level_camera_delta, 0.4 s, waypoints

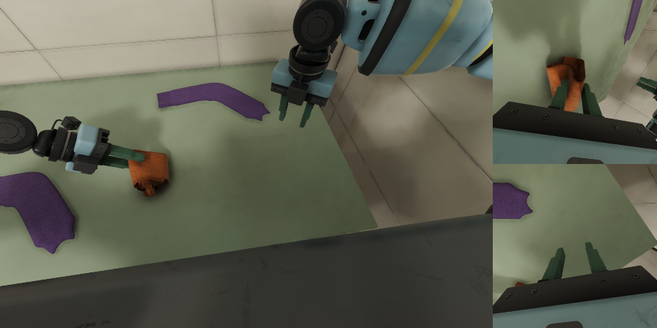R 110 344 342, 1 100 1, 91 0 -42, 40. L -272 418 269, 69 70 18, 68 -71 18, 26. Base. Head -8 58. Camera 1281, 0 85 53, 100 0 0

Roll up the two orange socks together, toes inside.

R500500500500500500500 L494478497500517517518 B500500500 E500500
